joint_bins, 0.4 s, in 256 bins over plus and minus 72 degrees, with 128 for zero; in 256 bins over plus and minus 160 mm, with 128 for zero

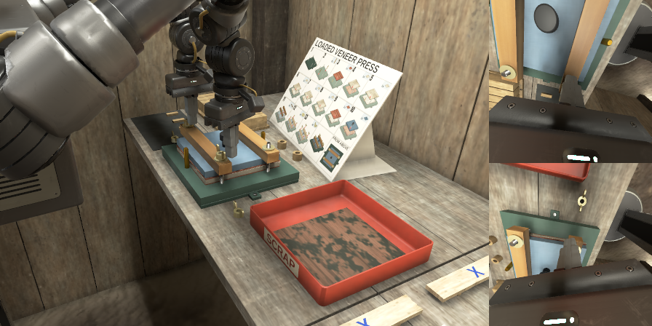R joints 125 1 -128 111 -44 21 -94, 454 -50 92, 0 0 -100, -93 -37 0, 0. L joints 115 23 -112 121 -68 13 98, 450 162 92, 0 0 -100, -100 -4 0, 0. Torso joints 678. Base. Camera 95 -754 488, 43 77 -47, 87 -48 0

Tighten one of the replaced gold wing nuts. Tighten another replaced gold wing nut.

131 128 131 128 127 132 131 83 132 131 129 129 126 132 123 83 128 128 128 128
